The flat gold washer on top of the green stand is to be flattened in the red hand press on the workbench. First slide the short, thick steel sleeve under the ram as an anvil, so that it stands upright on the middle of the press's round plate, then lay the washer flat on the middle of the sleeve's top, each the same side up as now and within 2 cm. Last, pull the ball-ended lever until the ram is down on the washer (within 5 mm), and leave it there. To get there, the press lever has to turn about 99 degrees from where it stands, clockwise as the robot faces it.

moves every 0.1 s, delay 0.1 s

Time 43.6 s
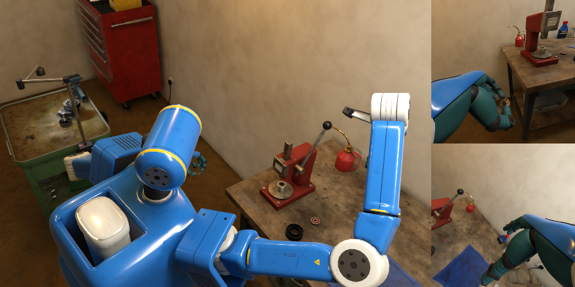C540 R605657429500600500576500566096t515488623i521606624m504606625e568662352 L485779534537583458424501435012t517474607i518439609m506456567e372742508

L554489496498498498500t500498498m500500499
L554489495498498497500
L553490496497498497500
L555489495497498497500
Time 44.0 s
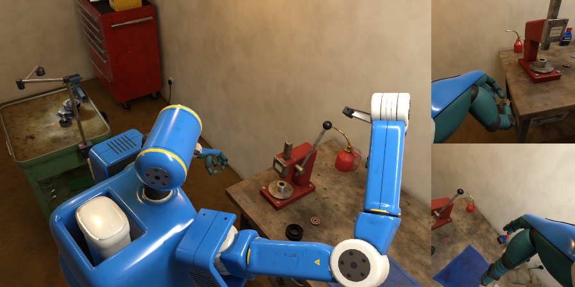C540 R605657429500600500576500566096t515488623i521606624m504606625e568662352 L511775532541580456426501433012t517474606i518438609m506456565e395753518

L555489496498497498500
L555489495498497497500i501505497
L554490495498498497500
L553490494498498497500
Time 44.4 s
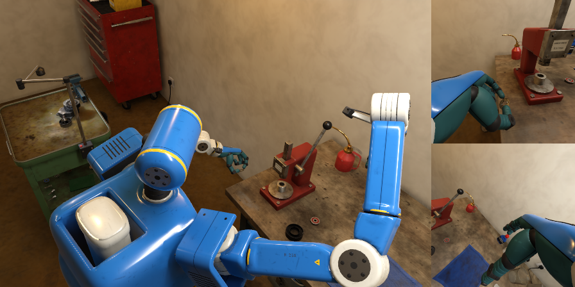C540 R605657429500600500576500566096t515488623i521606624m504606625e568662352 L534771530545576454428500430012t517474606i518438609m506456565e417758522

L552492492498498498500
L547497486498498498500
L540501481
L529503481
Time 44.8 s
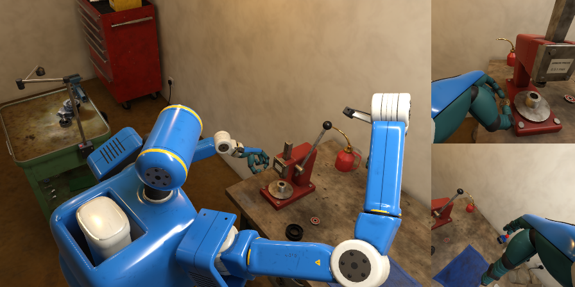C540 R605657429500600500576500566096t515488623i521606624m504606625e568662352 L554770526548574452430500429012t517474606i519438609m506456565e436760520

L518503486t499499499i500504498
L508502492m500500501
Lm500500502
L498499500
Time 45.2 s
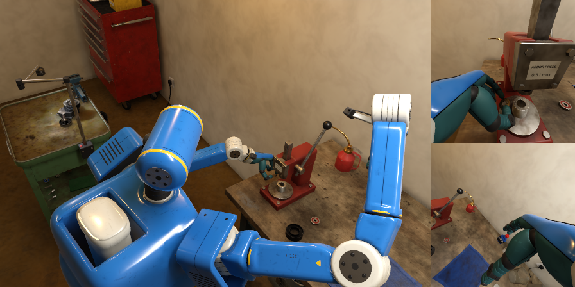C540 R605657428500600500576500566096t515488623i521606624m504606625e568662352 L562771521548574453430500429012t517474606i518438609m506456565e441761518

Lt500499499m500500502
hold
hold
hold
L498498501
